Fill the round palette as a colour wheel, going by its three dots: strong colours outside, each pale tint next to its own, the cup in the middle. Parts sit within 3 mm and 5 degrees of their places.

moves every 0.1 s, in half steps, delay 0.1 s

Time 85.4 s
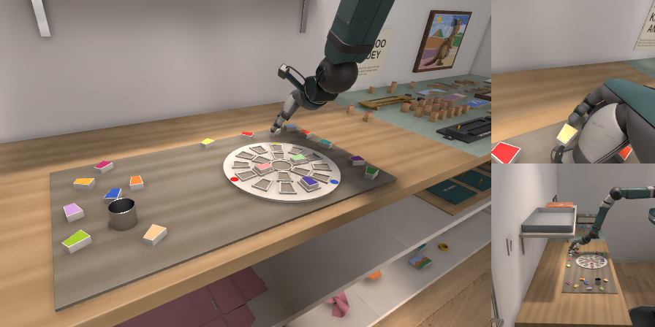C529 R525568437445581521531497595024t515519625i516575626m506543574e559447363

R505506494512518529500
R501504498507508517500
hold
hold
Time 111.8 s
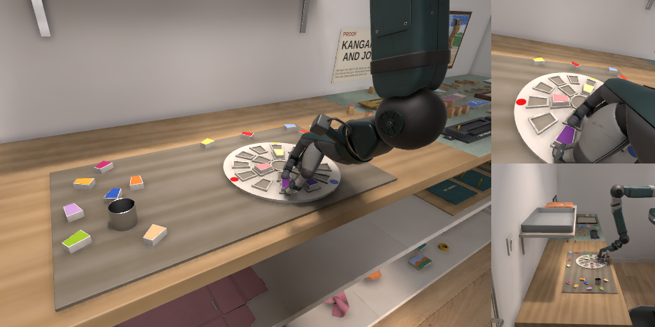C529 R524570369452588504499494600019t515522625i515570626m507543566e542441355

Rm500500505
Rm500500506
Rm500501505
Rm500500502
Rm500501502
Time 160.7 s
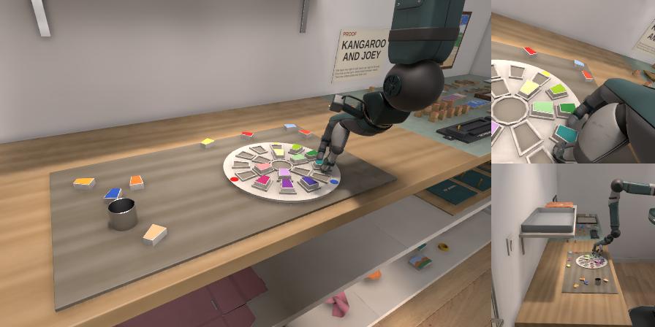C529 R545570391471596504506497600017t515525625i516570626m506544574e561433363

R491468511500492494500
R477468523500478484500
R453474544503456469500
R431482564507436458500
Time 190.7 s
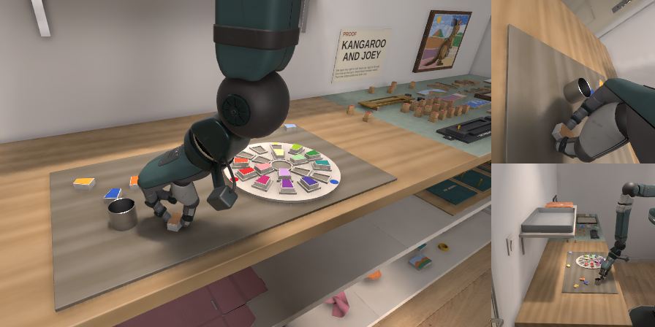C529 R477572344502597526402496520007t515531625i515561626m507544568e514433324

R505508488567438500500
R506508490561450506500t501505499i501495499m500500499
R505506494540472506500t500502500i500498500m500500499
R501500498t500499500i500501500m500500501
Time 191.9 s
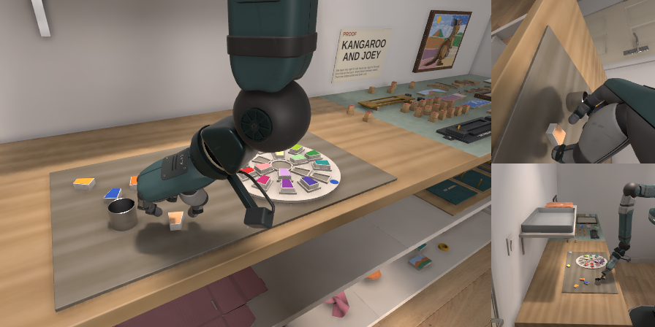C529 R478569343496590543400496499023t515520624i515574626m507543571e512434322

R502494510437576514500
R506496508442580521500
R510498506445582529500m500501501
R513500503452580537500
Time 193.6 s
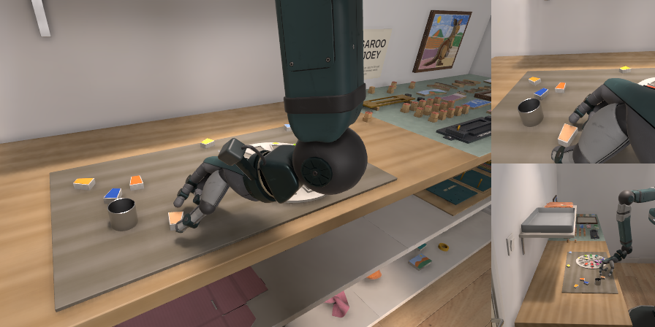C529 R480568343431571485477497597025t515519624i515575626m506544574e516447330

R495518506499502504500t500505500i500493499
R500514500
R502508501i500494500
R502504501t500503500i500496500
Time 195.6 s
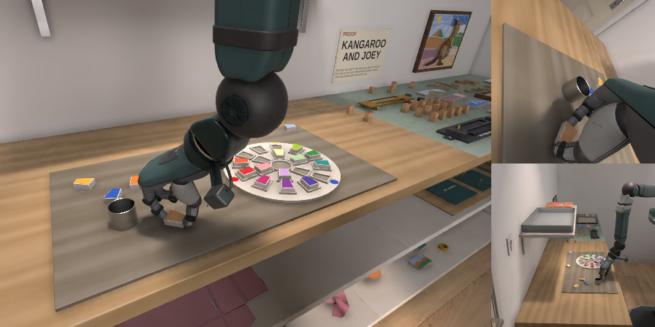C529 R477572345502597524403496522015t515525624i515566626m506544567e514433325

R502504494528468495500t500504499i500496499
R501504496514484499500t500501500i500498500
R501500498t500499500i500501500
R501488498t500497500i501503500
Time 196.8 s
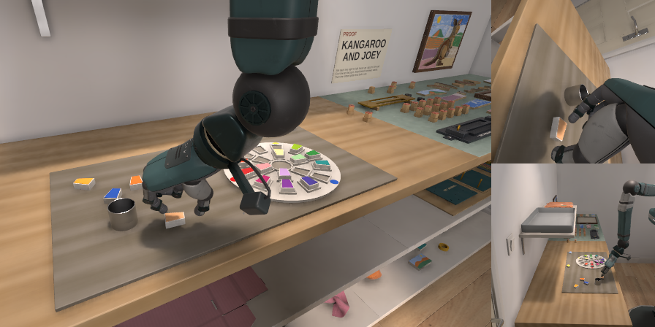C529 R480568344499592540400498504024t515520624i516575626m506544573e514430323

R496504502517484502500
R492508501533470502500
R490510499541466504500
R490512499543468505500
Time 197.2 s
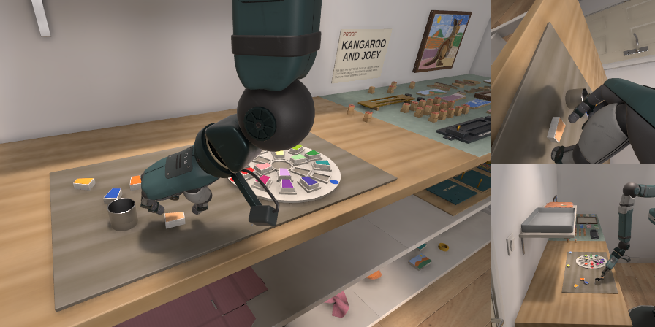C529 R478568345492584553401497489024t515519624i516575626m506543574e513433323

R496516499530480505500
R498518499t500505500i499494500
R498514499
R498508499t500505500i500494500
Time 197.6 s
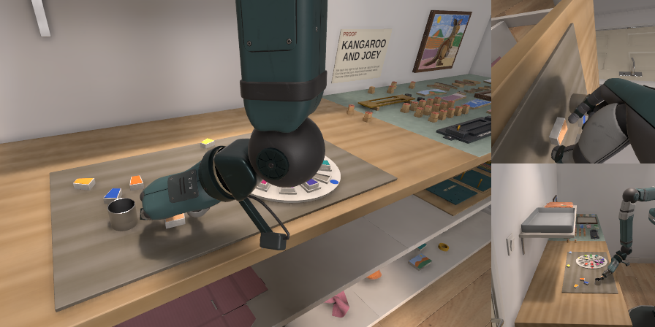C529 R477571345482574565403497477021t515521624i515572626m506543574e511442322

R500504500500500500500t500504500i500493499
R500502500t500504500i500493499
Rt500501500i500498500
R500500500496502499500t501503499i501496499m500500499
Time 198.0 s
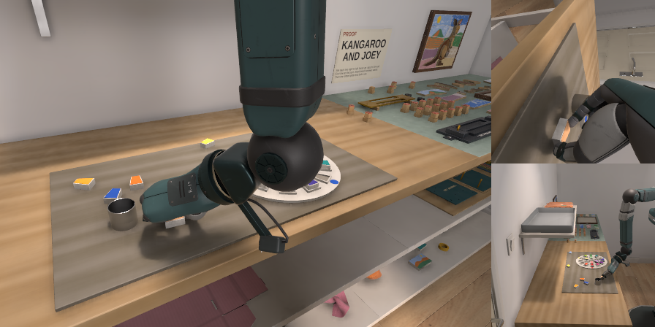C529 R477572345482574565403497477015t515525625i515567626m506543574e511443322

R500498503479514497500t501505499i501495499m500500497
R498496506460530494500t501506499i501493499
R495496509446544495500m500500497
R495496509440554499500m500500497
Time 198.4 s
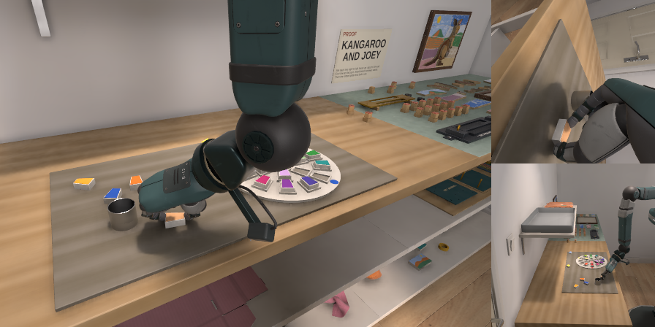C529 R477572345492586551400497491015t515525624i515566626m506543571e512439323

R498498509448554502500m500500497
R498496509461546506500
R500484506478528504500m500500497
R502468504
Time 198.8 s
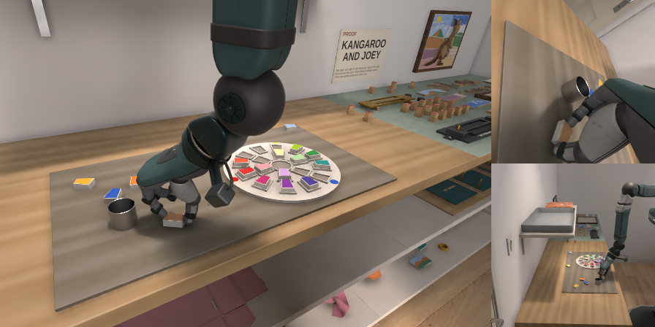C529 R477572346503598520404497527015t515525624i515566626m507543568e514433325

R511464512500504500500
R520466528503504500500
R541472557505508497500
R560478581508512497500
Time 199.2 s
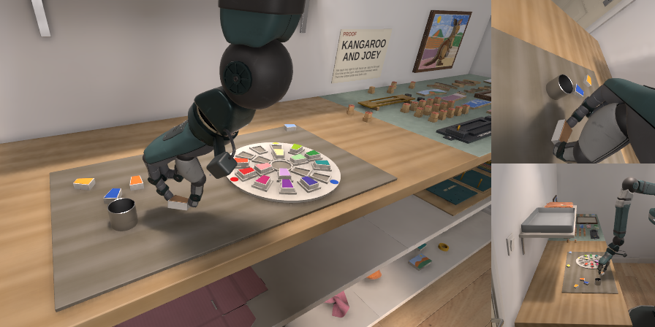C529 R480564350504598520405497531015t515525624i515566626m507543566e516427326

R575484600510516498500
R583490612511518496500
R586496614511518494500
R586500614511518494500
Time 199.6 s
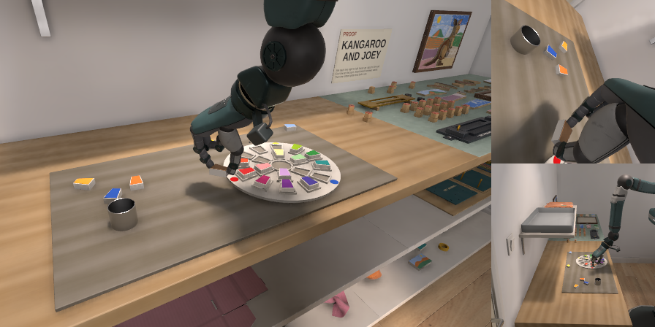C529 R495562371509596526409497542015t515525624i515566626m507543566e526423338

R581506608511516494500
R573510596510514495500
R555518571507510495500
R536524544505506497500
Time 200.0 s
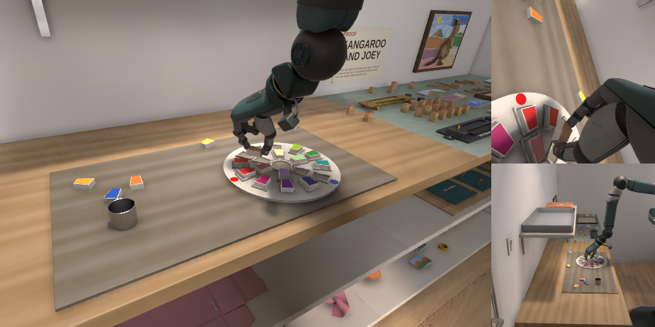C529 R511563391515594530414497552015t515525624i515566626m507543566e538426349

R519518521
R506506508
hold
hold
R502506501
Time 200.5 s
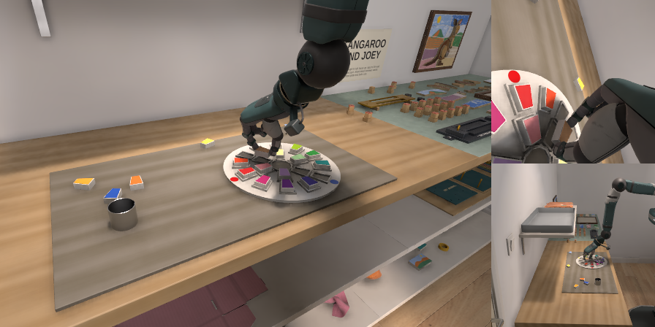C529 R514566395517593532415497553015t515525624i515566626m507543566e541430352

R500512503
R499514502
R499514502
R500512500
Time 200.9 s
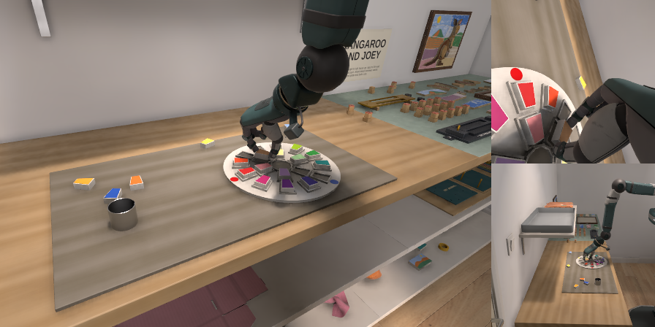C529 R514568396517593532415497553015t515525624i515566626m507543566e541431353

R500508500t500504499i500496499
R500504500t500501500i500499500
Rt500499500i500501500
Rt500497500i500503500
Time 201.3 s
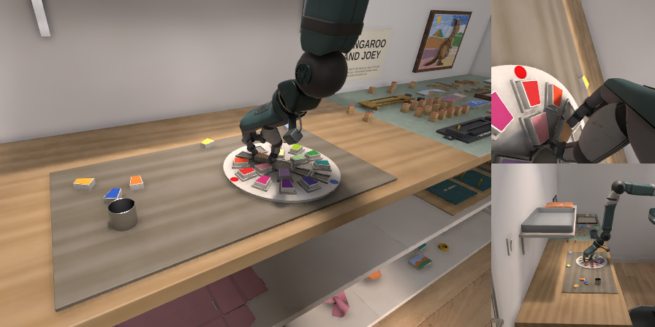C529 R514570396517593532415497553015t515525624i515566626m507543566e540433353

Rt500495500i500505500
hold
Rt500499500i500504500
Rt500501500i500503500m500500503
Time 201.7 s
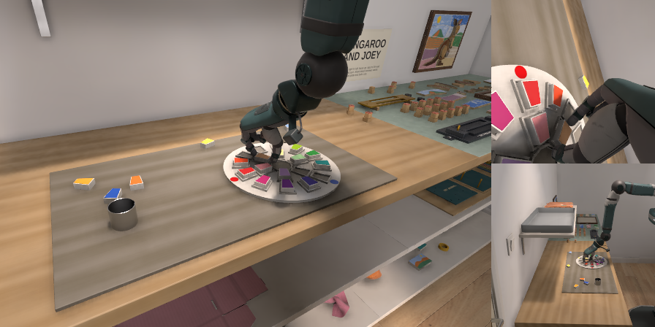C529 R514570396517593532415497553021t515520625i515570626m507543566e540433353

Rt500502500i500501500m500500505
Rm500500506
Rm500500505
Rm500500502
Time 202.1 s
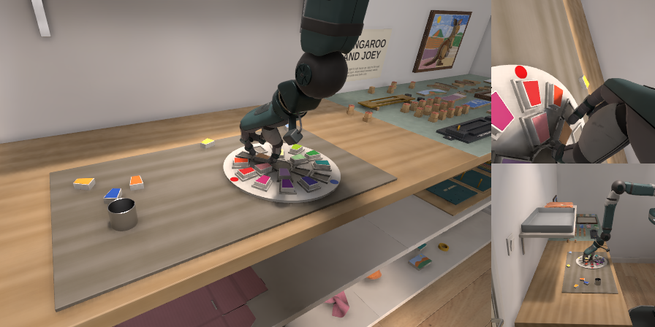C529 R514570396517593532415497553021t515521625i515572626m507543571e540433353

Rm500500502
R500498500
R500486500
R498476499500498500500t500501500i500497499
R485470493501494498500t500502500
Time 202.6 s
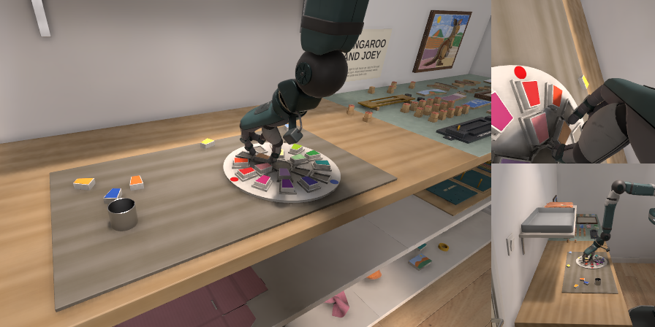C529 R514569396517593532415497553021t515522625i515572626m507543574e540432353

R468470485504488498500
R436476470510476495500
R409486455514464493500
R386492446519456493500
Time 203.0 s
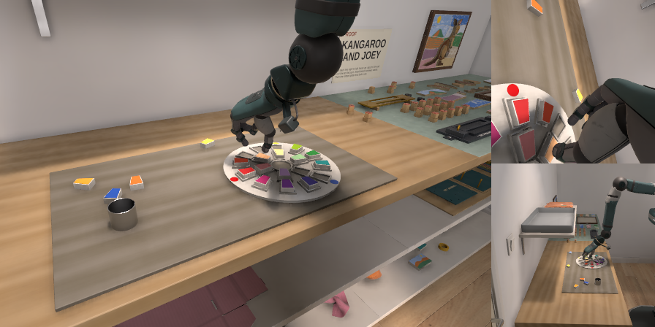C529 R507563393515592537410497544018t515523624i515570625m507543574e537428349

R374498441521454494500
R369504437522454496500
R372510437523456498500
R380514440524460500500
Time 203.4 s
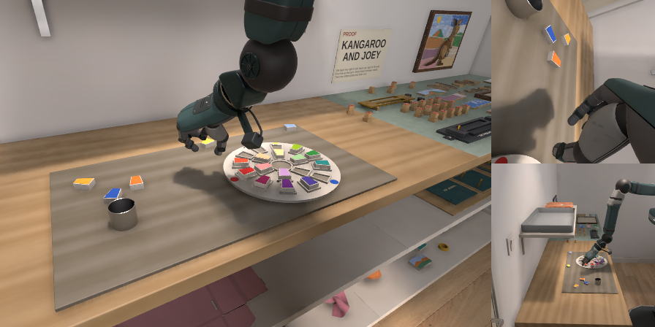C529 R482562382505585553401498513018t515524624i515570625m507543574e525431339

R394520445523466501500
R422526459516476503500
R450530472510484504500
R475520486
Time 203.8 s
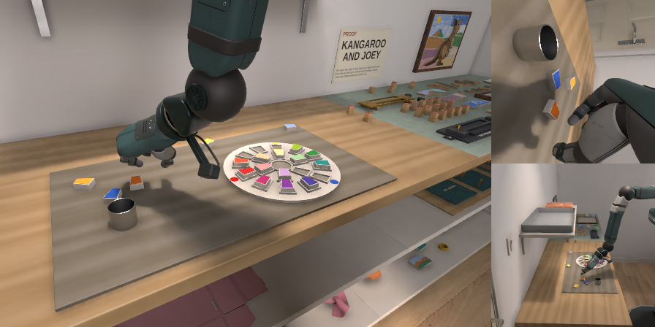C529 R460566373491576565401498489018t515524624i515570625m507543574e516440330

hold
R498500496
R500500497500500500500
hold
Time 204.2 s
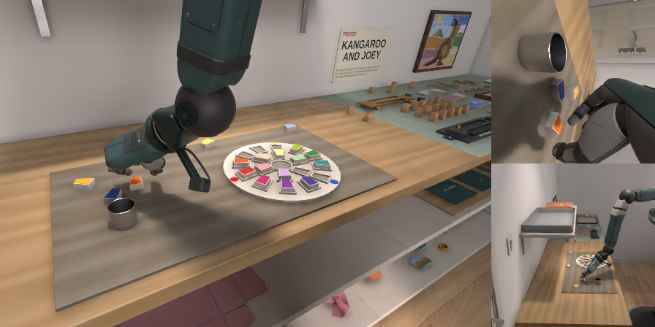C529 R457568371488574566401497485018t515524624i515570625m507543574e515444328

hold
R490504499500498500500
R480508499
R484516500
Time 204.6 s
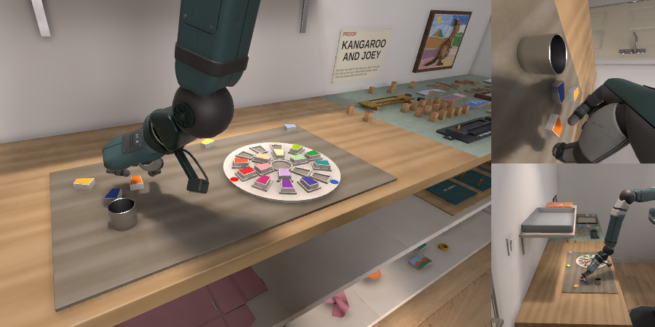C529 R455569371487574566401497484018t515524624i515570625m507543574e514444328

R494518500t500505500i500496500
R500514500
R500508500t500505500
Rt500505500i500496500
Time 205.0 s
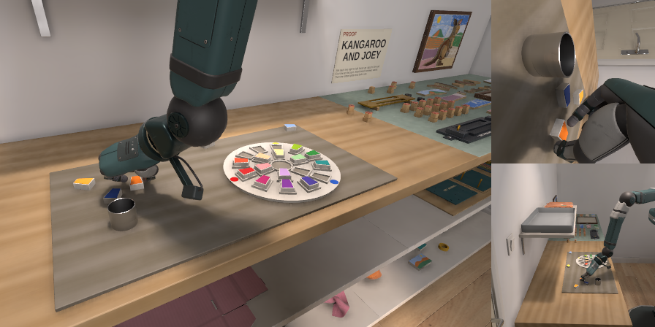C529 R454572371487574566401497484012t515528625i515567625m507543574e514448328

R500502500t500504500i500496500
Rt500504500i500496500
Rt499500500i500501500
Rt500504499i500497499m500500499
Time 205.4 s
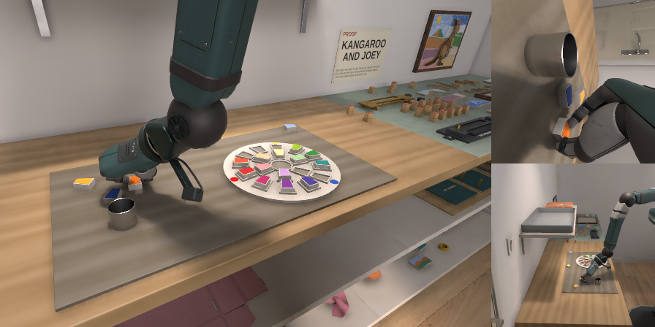C529 R454572371487574566401497484007t515531625i515564625m507543574e514449328

Rt501505498i501495498m500500497
Ri501494499
Rm500500497
Rt500504499m500500497
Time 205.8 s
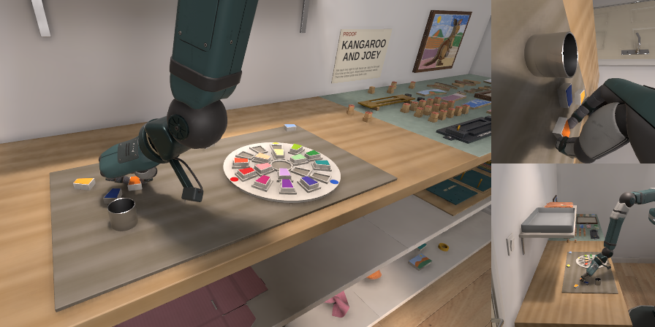C529 R454572371487574566401497484006t516532624i516564625m507543571e514449328

Rm500500497
R500500500498500499500m500500497
R500500500489506498500
R499498504476516497500
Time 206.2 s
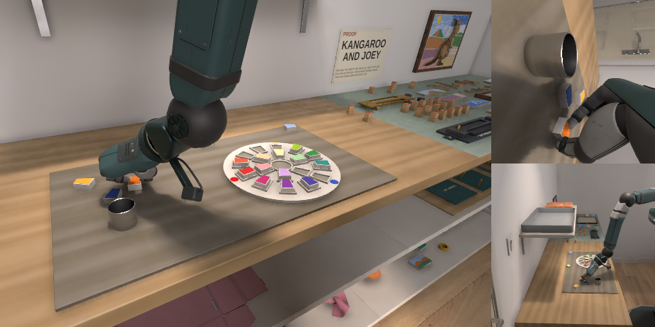C529 R454572371488575565401498485006t516532624i516563625m507543568e514448328

R498496509456532499500t500505499m500501499
R496496510441548501500
R496496510437560506500
R499498510440566511500
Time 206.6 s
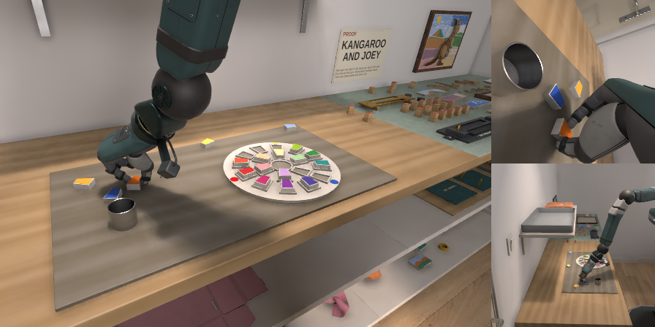C529 R454572371502592538401497513007t515532624i516563625m507544567e515445329

R501498511445570521500
R504500511451574526500
R506502508456572533500
R509504505459572538500
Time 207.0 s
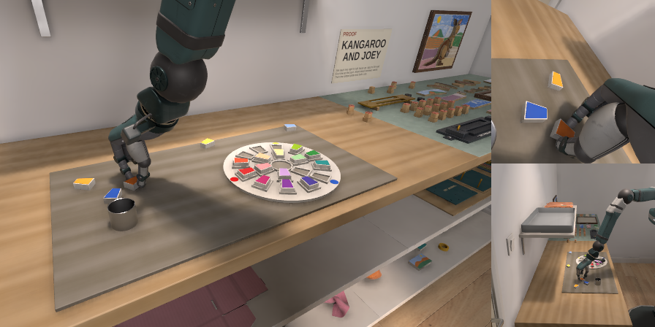C529 R454572372495600499421497561006t515532624i516563625m507544567e517444332

R510504504463570545500
R511506502467566553500
R513508501470560562500
R511510499475552566500
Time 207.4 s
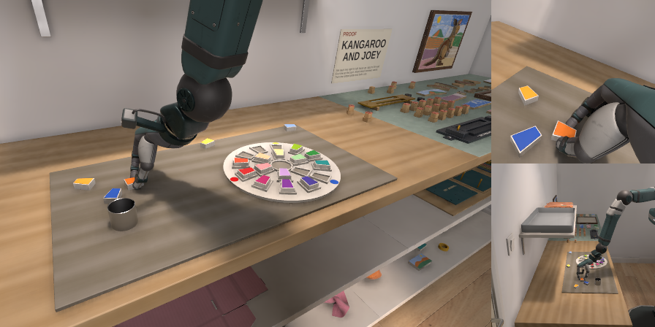C529 R454573372458589485460497592006t515532624i516563625m507544567e518446334

R510508498484536555500
R508506499490522539500t501503499i500497499
R504504501496510520500t500501500i500499500
R502498501t500499500i500501500
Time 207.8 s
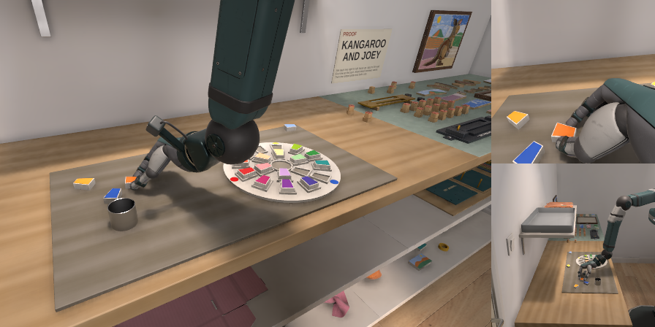C529 R455573372427568490485498599006t516532624i516563625m507544567e519455334

R500486500t500497500i500503500
R500478500t500499500i500501500
R500482500501496493500t500498500i500502500
R496488502503492484500t500490500i500508500m500500502
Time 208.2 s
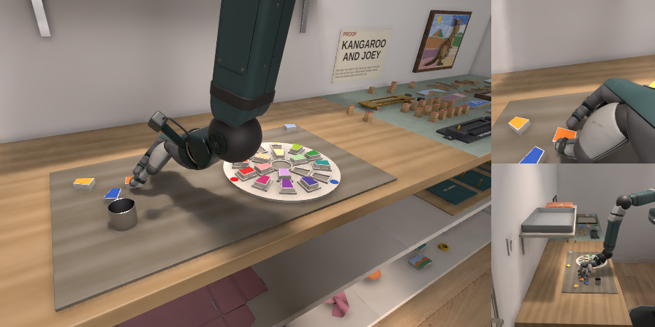C529 R455570372427567490485498599009t516530624i516565625m507544567e519454334

R496492502508482470500m499501503
R494492500511472457500i500507500m499500506
R494492500518460446500t500496500
R492490501523448443500m500499504
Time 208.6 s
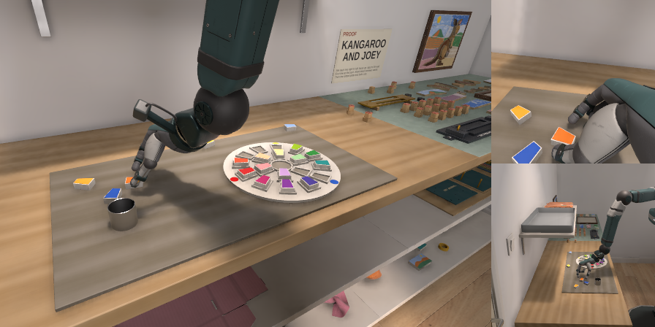C529 R455569372447584486469497595023t515521624i516573625m506544571e519447334

R493490499530440444500
R493492499535432451500
R495494496540430458500m500500501
R495496493543428463500
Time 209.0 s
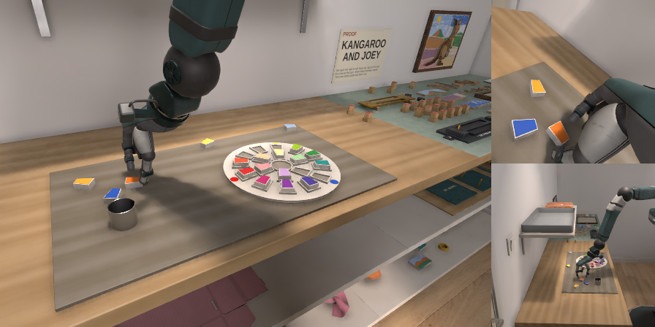C529 R455568372488599493430496571024t515520624i516574625m506544574e518441333

R499498492547428470500
R501500490551428475500
R505500488555432482500
R506502490559438487500
